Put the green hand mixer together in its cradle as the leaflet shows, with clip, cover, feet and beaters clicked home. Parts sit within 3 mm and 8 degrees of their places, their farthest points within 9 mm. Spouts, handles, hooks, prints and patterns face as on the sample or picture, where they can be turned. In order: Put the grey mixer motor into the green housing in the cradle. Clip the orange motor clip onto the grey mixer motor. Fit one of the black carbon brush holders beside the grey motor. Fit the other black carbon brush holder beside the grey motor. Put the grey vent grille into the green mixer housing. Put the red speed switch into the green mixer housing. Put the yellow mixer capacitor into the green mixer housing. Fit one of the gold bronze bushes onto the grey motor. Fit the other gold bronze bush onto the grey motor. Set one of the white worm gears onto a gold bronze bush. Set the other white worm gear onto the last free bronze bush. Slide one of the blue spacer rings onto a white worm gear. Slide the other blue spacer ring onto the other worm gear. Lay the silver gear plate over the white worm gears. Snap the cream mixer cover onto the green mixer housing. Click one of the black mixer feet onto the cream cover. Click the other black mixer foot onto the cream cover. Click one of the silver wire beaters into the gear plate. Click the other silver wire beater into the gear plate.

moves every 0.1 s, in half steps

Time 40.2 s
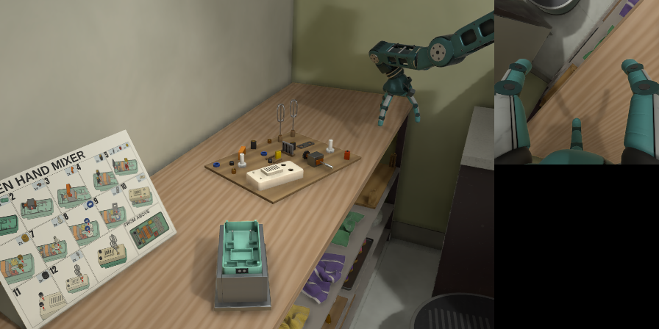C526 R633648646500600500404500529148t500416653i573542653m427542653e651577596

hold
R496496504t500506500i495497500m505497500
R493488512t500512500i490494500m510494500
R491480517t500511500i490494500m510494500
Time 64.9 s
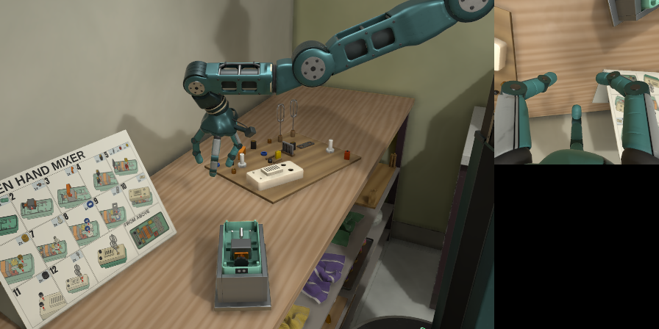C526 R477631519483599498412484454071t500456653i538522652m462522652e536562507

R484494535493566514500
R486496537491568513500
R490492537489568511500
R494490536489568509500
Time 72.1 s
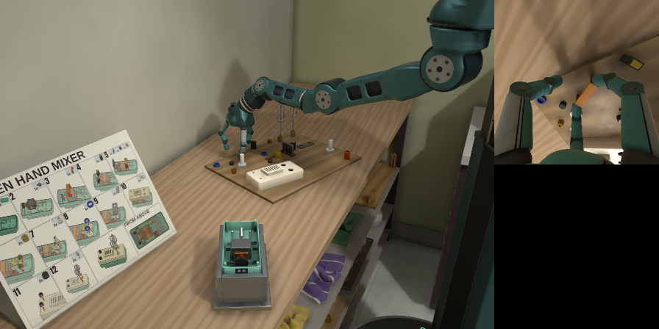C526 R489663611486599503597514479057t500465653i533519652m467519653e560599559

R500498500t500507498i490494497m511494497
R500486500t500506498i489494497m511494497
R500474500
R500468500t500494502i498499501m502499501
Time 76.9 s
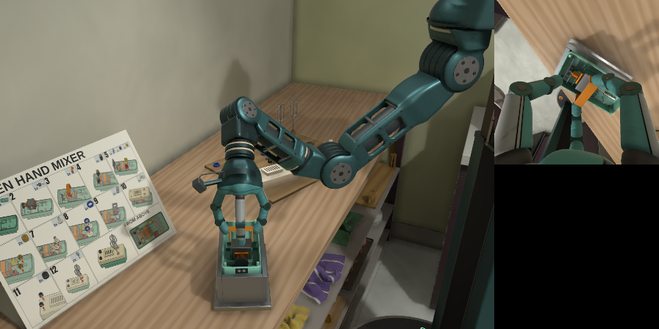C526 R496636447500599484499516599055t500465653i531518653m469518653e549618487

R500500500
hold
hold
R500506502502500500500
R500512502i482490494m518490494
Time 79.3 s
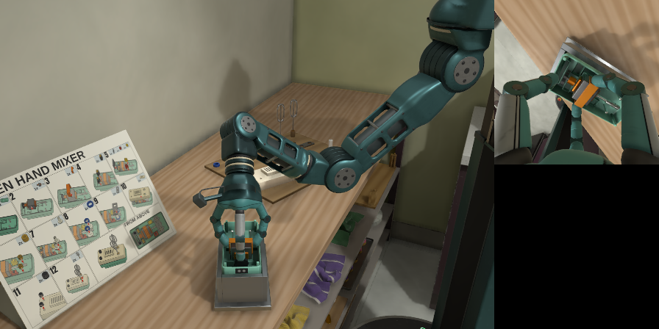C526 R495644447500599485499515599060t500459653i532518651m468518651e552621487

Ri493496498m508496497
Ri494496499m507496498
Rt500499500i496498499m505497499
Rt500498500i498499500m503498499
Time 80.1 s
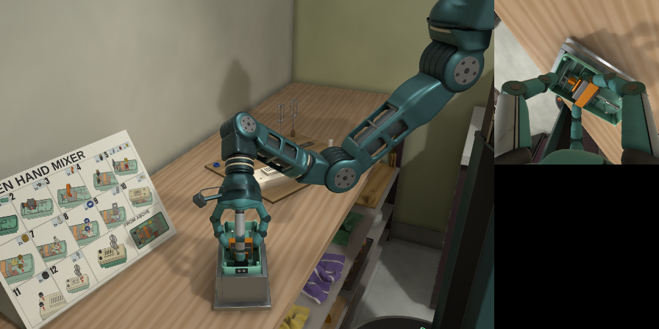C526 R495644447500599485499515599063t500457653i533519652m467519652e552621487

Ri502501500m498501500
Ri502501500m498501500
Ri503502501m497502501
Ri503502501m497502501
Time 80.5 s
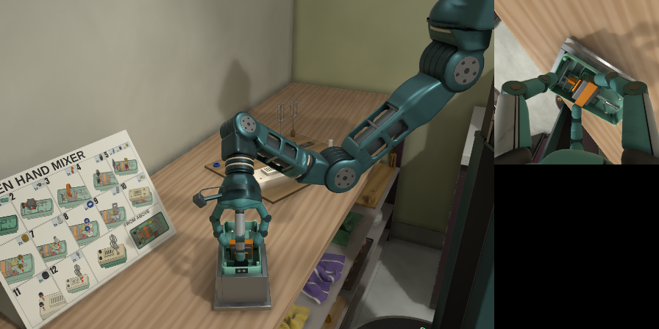C526 R495644447500599485499515599066t500457653i535520652m465520652e552621487

hold
hold
hold
R502490500
R502482502502500500500
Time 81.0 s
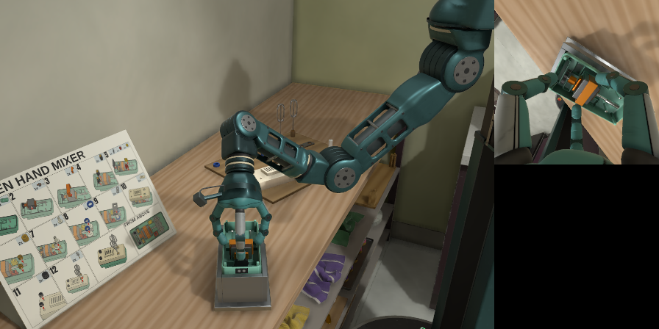C526 R496643447500599485499515599070t500457653i537522653m463522652e552621487

R501482508510500501500
R499488516518500501500
R499494518520500499500
R501496516518500499500
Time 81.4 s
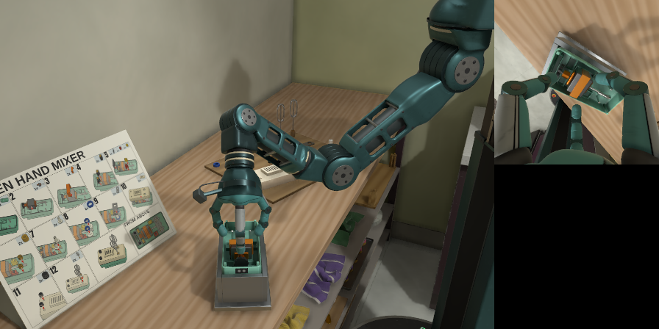C526 R496641451500600497499503600070t500457653i537522653m463522652e550618485

hold
hold
hold
Rt500505500i495497500m504497500
hold
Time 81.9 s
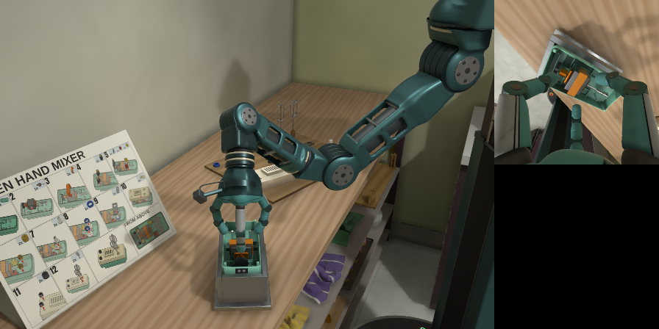C526 R496641451500600499499501600066t500459653i535520653m464521653e550618484

Rt500505500
Rt500505500i495497500m504497500
Rt500505500i495497500m504497500
Rt500505500i495497500m504497500
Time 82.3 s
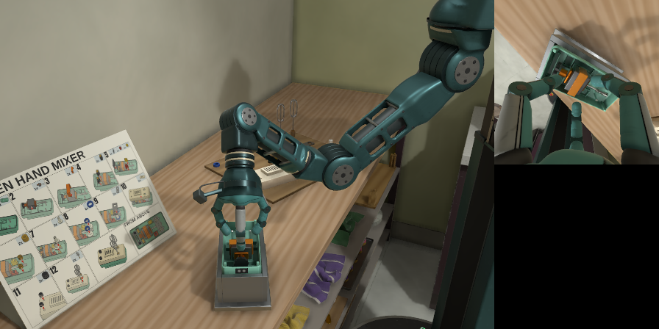C526 R496641451500600499499501600053t500465653i530517653m469518653e550618484

Rt500505500i495497500m504497500
Rt500505500i495497500m504497500
Rt500505500i495497500m504497500
Rt500505500i495497500m504497500
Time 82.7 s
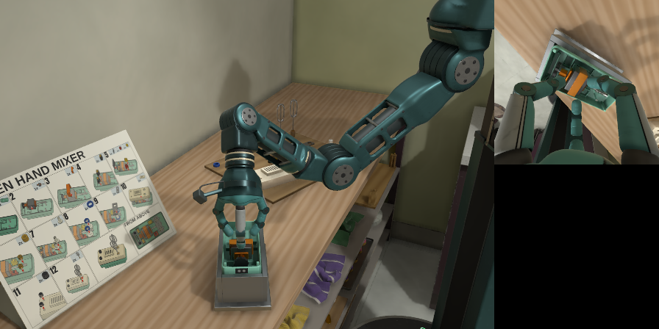C526 R496641451500600499499501600041t500471653i524514653m474515652e550618484

Rt500505500i495497500m504497500
Rt500505500i495497500m504497500
Rt500505500i495497500m504497500
Rt500505500i495497500m504497500
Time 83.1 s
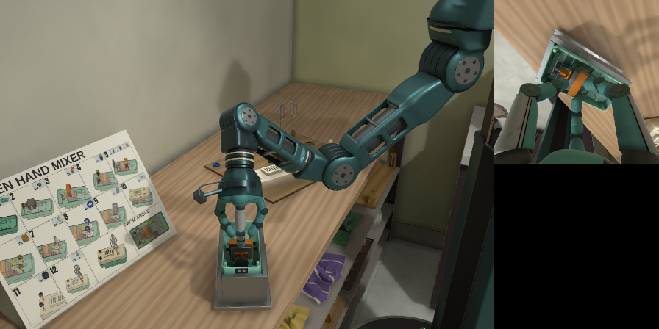C526 R496641451500600499499501600029t500477653i518511653m479512653e550618484

Rt500505500i495497500m504497500
Rt500505500i495497500m504497500
Rt500505500i495497500m505497500
Rt500505500i495497500m505497500
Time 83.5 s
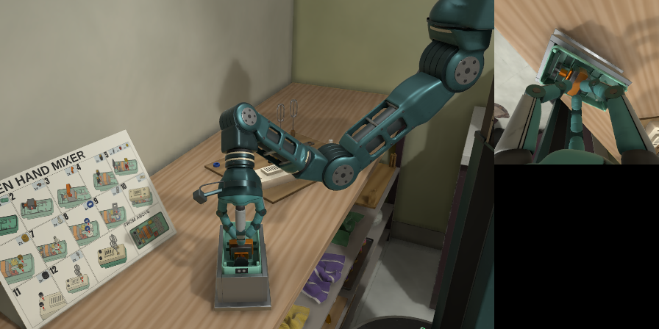C526 R496641451500600499499501600016t500484653i513507653m484509653e550618484

Rt500505500i495497500m505497500
Rt500505500i495497500m505497500
Rt500505500i495497500m505497500
Rt500505500i495497500m505497500
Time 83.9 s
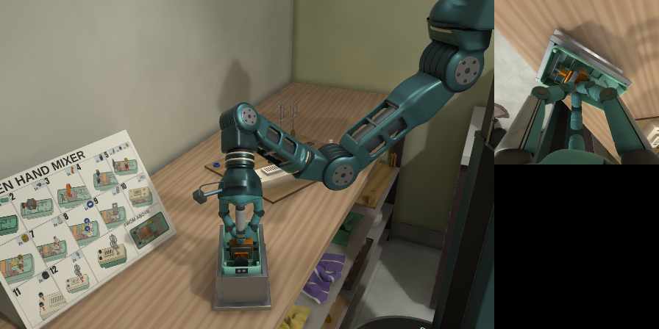C526 R496641451500600499499501600005t500489653i508504653m489506653e550618484

Rt500505500i496498499m505497500
Rt500505500m505497500
R500504500t500503499i496497498m503498499
R500512500t500505497i493496496m506496496
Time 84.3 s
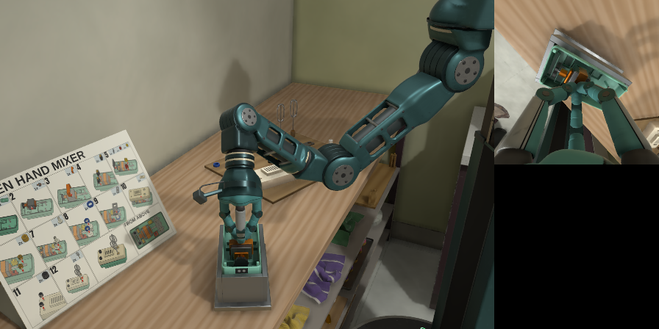C526 R496641451500600499499501600000t500492654i507504654m492504654e550618484

R500520500t500506497
R500526500i493496496
R500534500
R500540500502500498500
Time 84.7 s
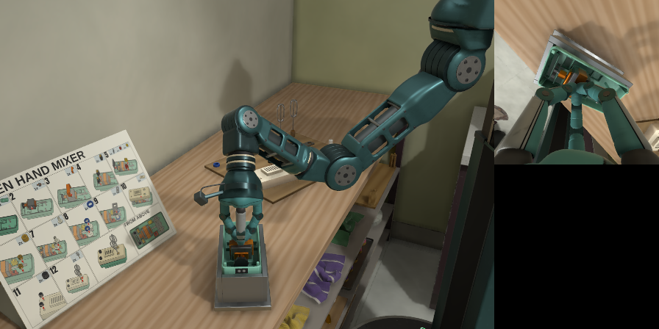C526 R496642451498600499499501600000t500492653i506503653m493504652e550619485

R500544500t500505498
R500544500i494497498
Rt500507496i490494495m509495496
Rt500510494i487493493m512493494
Ri487492493
R500536500t500510495i485491493m512493494
R500524500
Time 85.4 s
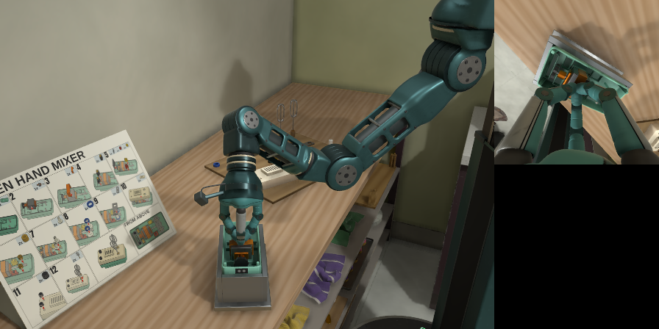C526 R495642451497600499499501600000t500493653i506503652m493504652e551619485

R500512500
R502500500i487493493
R502492500m512493493
R502488500
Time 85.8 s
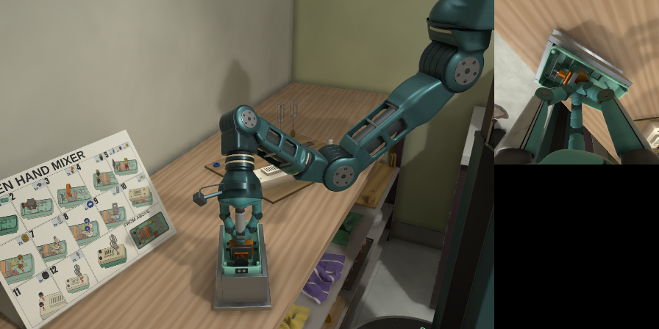C526 R496642451500600500499500600000t500493653i505503653m493504652e550618484

R500486500
R500486500
R500490500
hold
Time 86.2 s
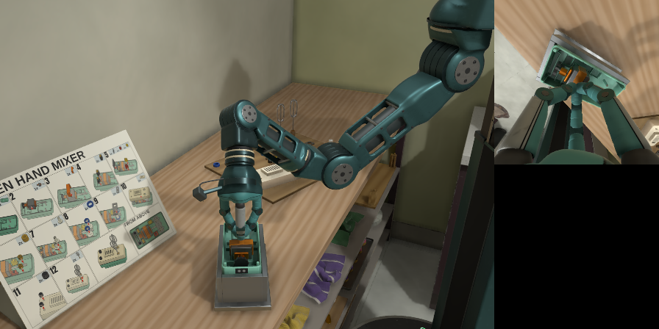C526 R496639451500600500499500600000t500493653i505503653m493504652e549617484

Rt500505498i494496497m505497498
Ri494497497
Rt500504497m505497497
Rt500501499i498499498m501499499
Rt500485504i516509505m484509505
Rt500454507i541523506m463521506
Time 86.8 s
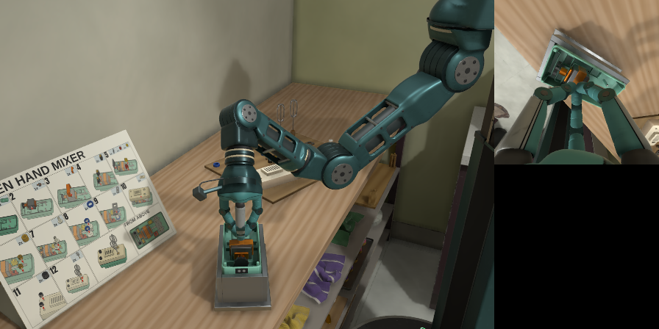C526 R496639451500600500499500600004t500489654i508505654m490506654e549617484

Rt500434502i556533502m448530503
Rt500443496i553531495m451528497
Rm467519494
Rt500484495i517510494m481511494
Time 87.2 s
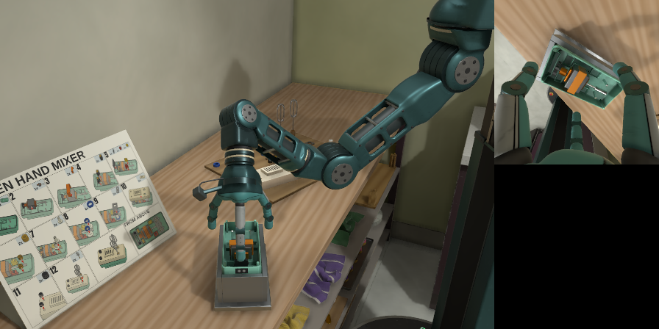C526 R496639451500600500499500600137t500421655i567539656m436537656e549617484

Rt500493497i506503497
Rt500496498
hold
R500496500t500510500i495497500m504497500
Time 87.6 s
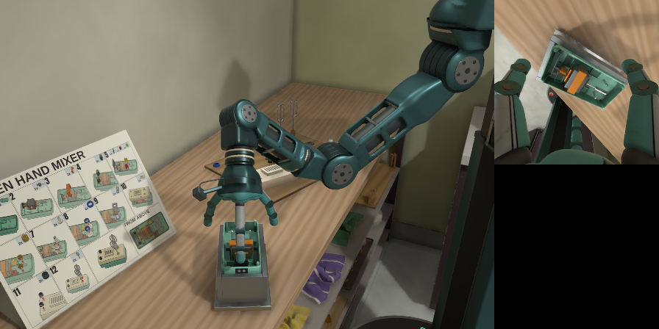C526 R496639451500600500499500600148t500415652i573542653m427542653e549617484

R500488500t500514500i491495499m509495499
R498482502500502500500i491495499m509495499
R494480504t500508499i491495499m508495499
R489482523500510500500t500505500i490494500m510494500
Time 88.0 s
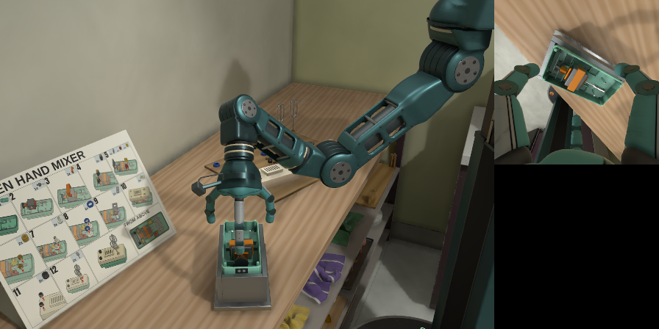C526 R495636452500600500500500600129t500428652i563537652m436537653e548615484

R485488551502522500500t500505500i489494500m510494500
R483496577502532502500t500505500i489494500m510494500
R486502589502536502500t500506500i489494500m510494500
R490502591502538500500t500507500i489494500m510494500
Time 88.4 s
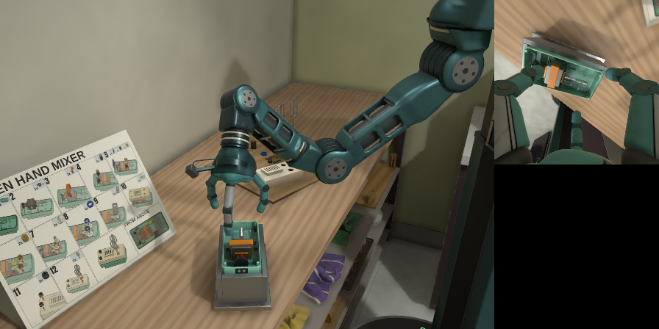C526 R492635466499600501520499598103t500436652i549529652m449529652e548617491

R492502589502538500500t500508500i489494500m510494500
R494504587502538502500t500509500i489494496m510494498
R494504587500536502500t500509500i490494491m510494493
R494504589500536502500t500509500i490494487m510494489
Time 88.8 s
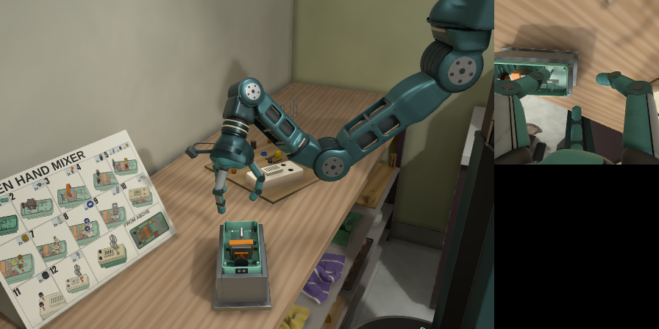C526 R491635482499600502543499590080t500445652i537522650m460523651e549620500

R494504589500538500500t500510499i490494488m511494486
R494504587502538502500t500512493i490494492m510494490
R492506589502538502500t500512490i497498497m508495495
R494508591500538502500t500512487i497499499m503498499
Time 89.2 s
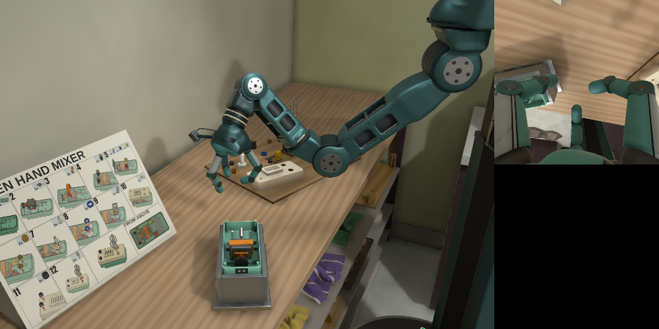C526 R489636500498600502565499576050t500459649i525514637m474515637e551622509

R494508591500536502500t500512490i498499500m503498500
R494508593502536502500t500509494
R494508595502538502500t500500503i497498499m504498499
R496508596500538502500t500494503i499500500m501500500
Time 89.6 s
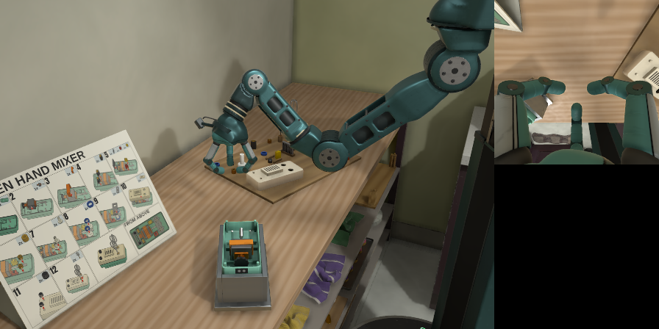C526 R488638522498600503585500552037t500472638i523513637m478513637e553622517

R498508596500538502500t500499499
R498508598500538502500t500505496
R500510598502536504500
R505512602502536504500
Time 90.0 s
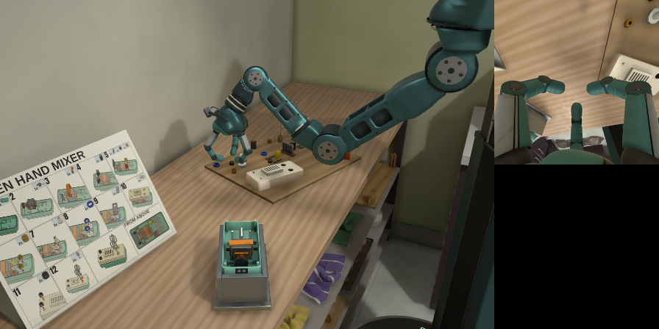C526 R487640543497600503596502527036t500473637i522513637m478513637e555622526

R507512602500538502500
R507510606500538502500
R507512608502538504500
R507514610502536504500
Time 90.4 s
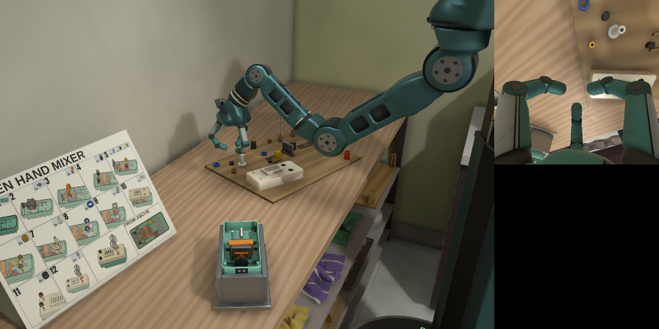C526 R489642565496600504600503500035t500474636i522513637m478513637e557620534

R509514608500536504500
R511512610500536504500
R515514607500534502500
R517514609500534502500
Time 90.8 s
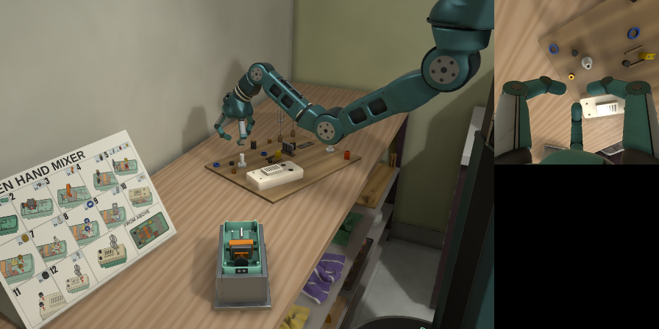C526 R491645587496600504597505475035t500474636i522513637m478513637e559615544

R521516607500534504500
R525516607502534504500
R531516602502532504500
R536516600502530502500
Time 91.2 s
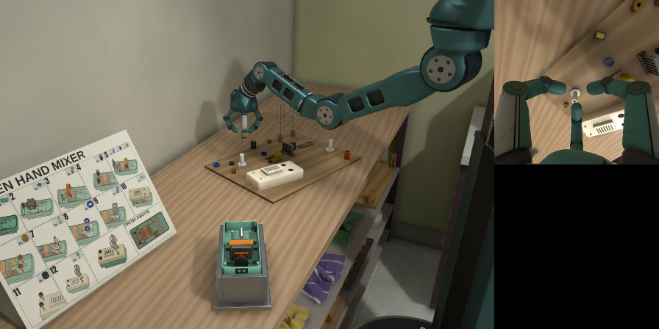C526 R495648607495600505589507455035t500474636i522513637m478513637e561608553

R544520597502530502500
R539526578504524502500
R523532543504514502500
R507532514
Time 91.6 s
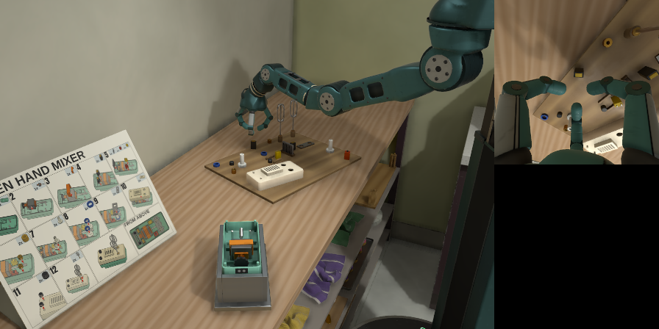C526 R503654625495600507578508439035t500474636i522513637m478513637e563602560

R500530502
R500522498
hold
R500502500
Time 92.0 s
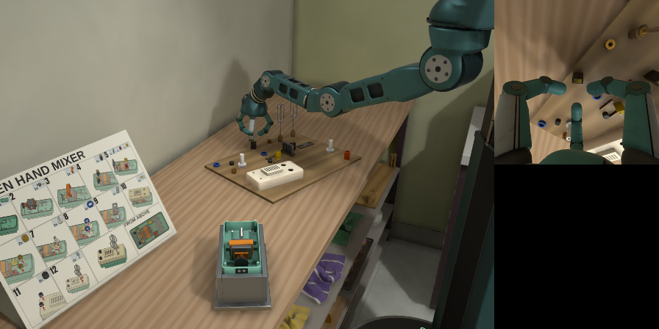C526 R504659626495600508578509438035t500474636i522513637m478513637e564602560

R500500500
hold
R500504500
R500512500
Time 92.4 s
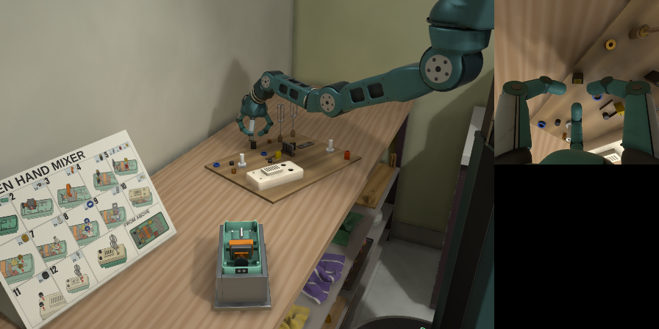C526 R504659626495600508578509438035t500474636i522513637m478513637e564602560

R500520500500498500500
R500526498
R500526500500498500500
R500524498
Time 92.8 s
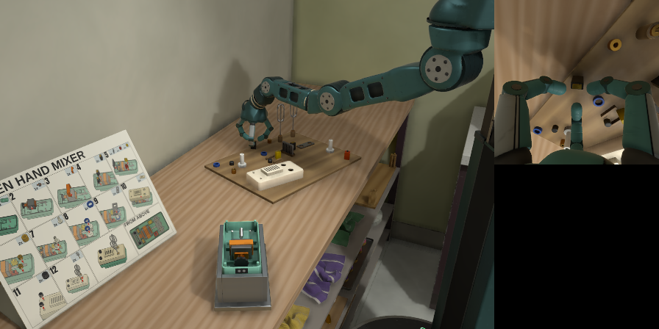C526 R504664626495600508579509439035t500474636i522513637m478513637e563602560

R500516500
hold
hold
hold
Rt500505500i496497500m505497500
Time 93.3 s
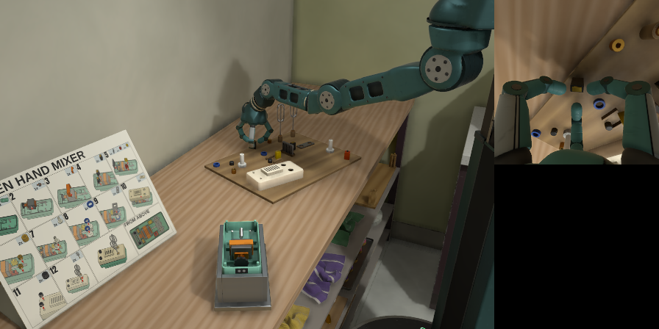C526 R504666626495600508579509439035t500474636i522513637m478513637e563601561

Rt500510500
Rt500506500i495497500
Rt500503500i495497500m505497500
Ri498499500
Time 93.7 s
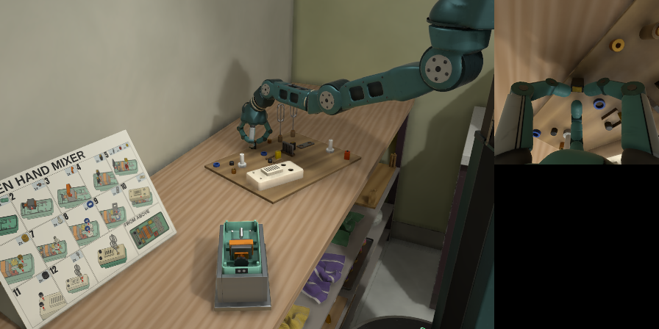C526 R504666626495600508579509439023t500481637i518510637m483510637e563601561

Rt500500499i498499498m502499498
Rt500503497i496497496m503498496
Rt500504496i494496495m505497495
R500494500m504498497
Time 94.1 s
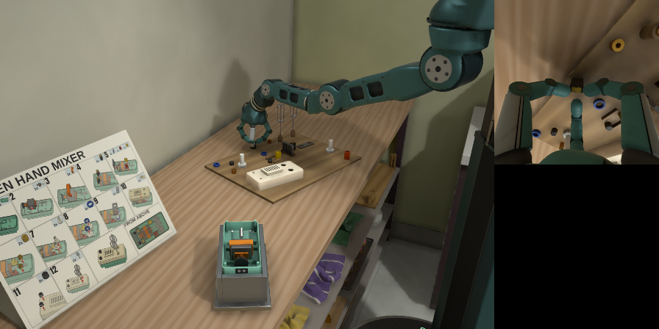C526 R504666626495600508579509439020t500480636i517510636m487507633e563601561

R500480500t500505498i493496496m503498499
R500470500
R500466500
R500474498
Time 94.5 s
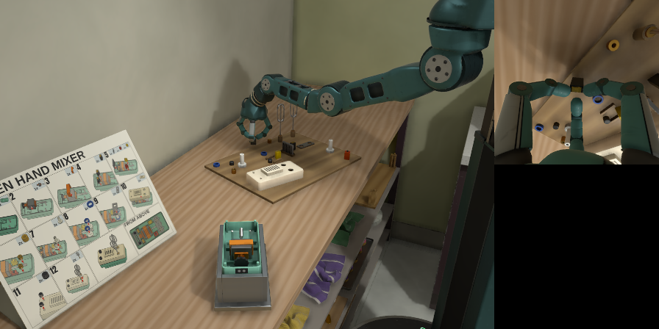C526 R503661626495600508579509439017t500481636i517510637m490506632e564602560

R500486498
hold
hold
R500484502
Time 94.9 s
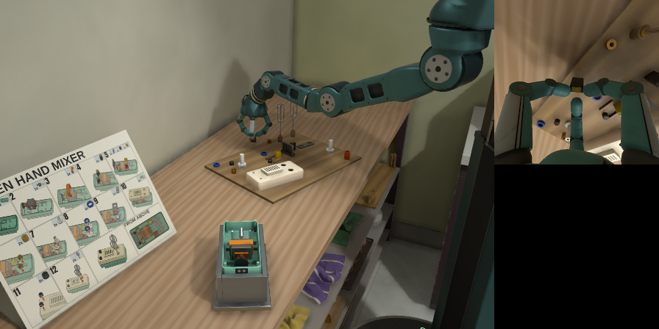C526 R503659625495600508579509439017t500481636i517510637m490506632e564602560

R498470498500498500500
R487462481500488498500
R473464458498474496500
R457470431498458494500
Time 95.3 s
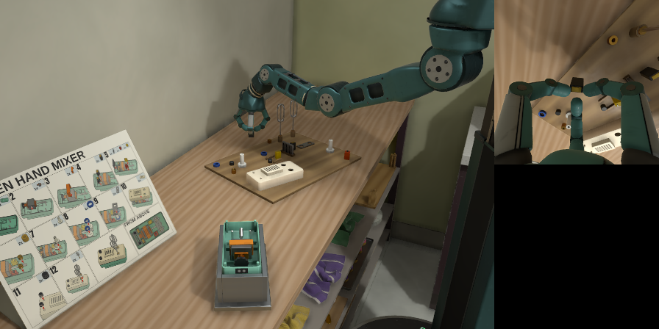C526 R501652622495600507584508447017t500481636i517510637m490506632e562602559

R448478413499444492500
R446486401501436492500
R448484401502434496500t500505497i493495496
R453484399502434496500i493495496
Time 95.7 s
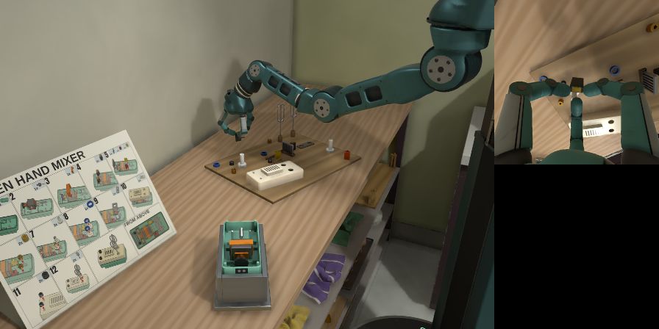C526 R490648602498600507599503487017t500481636i517510637m490506632e557604553

R457486399502434496500i493495496
R463488398502434496500i493495495
R469488398502432496500i493494495
R477488397502432496500i493494495
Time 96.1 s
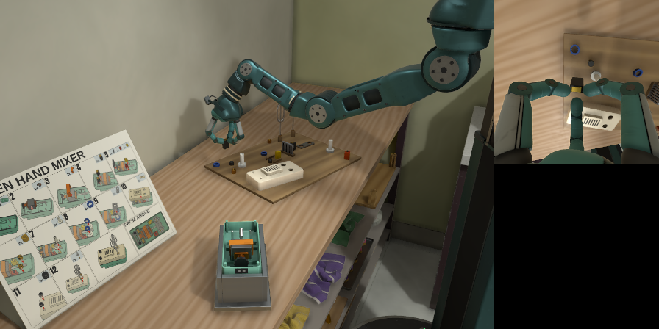C526 R482645581497600508594500535017t500481636i517510637m490506632e553605546

R484490401502434496500i494494495
R486492407504434496500i494494495
R484492415504434494500i494494495
R481494421504434494500i494494495
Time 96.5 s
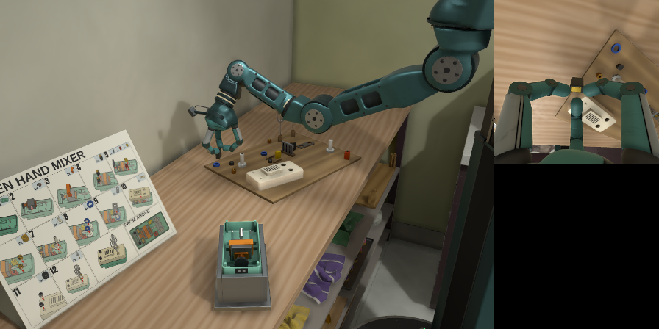C526 R479644562496599509567496574017t500481637i517510637m490506632e548605539

R477494427506434494500i494494495
R475494429506434494500i494494495
R474492432504434496500i494494495
R476492431504434496500i494494495
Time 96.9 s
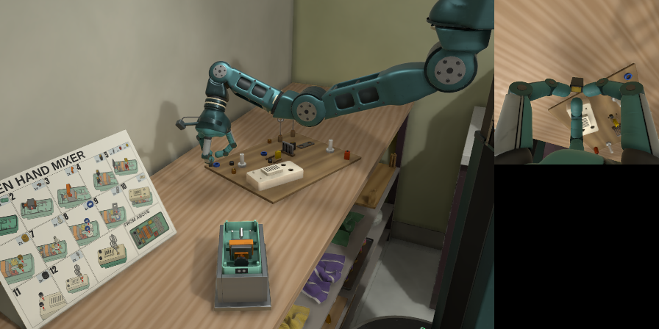C526 R474642547495599511524490597017t500481637i517510637m490506632e541597533

R476492431504434498500i494494495
R476492431506434502500i494494495
R476492433506434506500i494494495
R472492434509434509500i494494495
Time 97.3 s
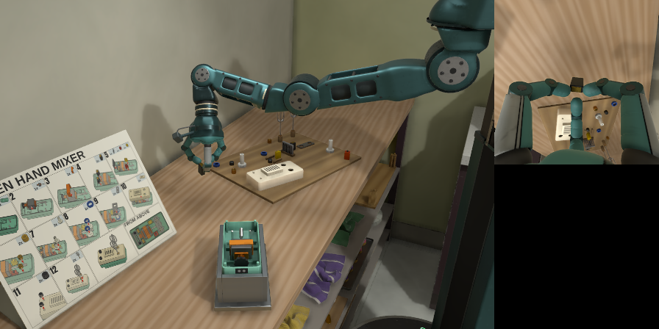C526 R469641532489599512477486596017t500481637i517510637m490506632e534586525

R468494436511436513500i494494495
R466494438515436515500i494493495
R466494440517438517500i494493495
R466494444517438517500i494493495
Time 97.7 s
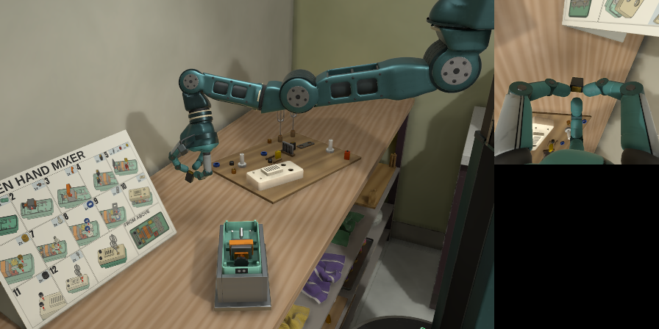C526 R461639519473595513439473574017t500481637i517510637m490506632e531583515

R473496448519438515500i494493495
R475492452521436513500i494493495
R479494453521436509500i494493495
R483494457520436507500i494493495
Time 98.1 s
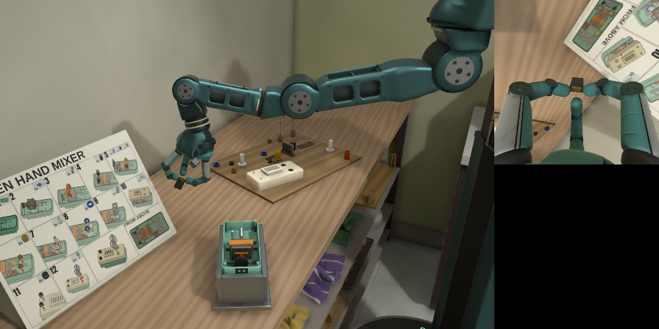C526 R455638509459591510416458536017t500481637i517510637m490506632e530582506

R487494459522438505500i494493495
R493496458524438500500i494493495
R497494456524436498500i494493495
R503494456522436495500i494493495
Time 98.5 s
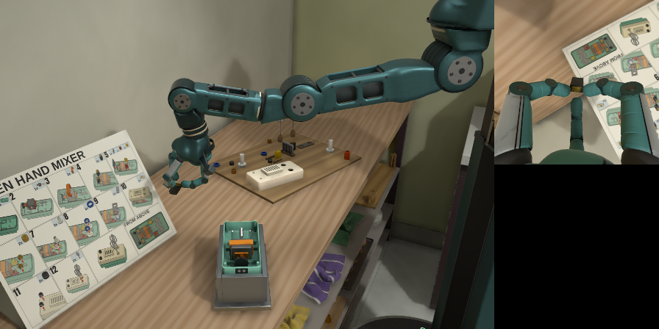C526 R453637500454589505411455488017t500481637i517510637m490506632e530581498

R509496453522438493500i494493495
R513494453523438488500i494493495
R517496453523438486500i494493495
R521494453523440484500i494493495
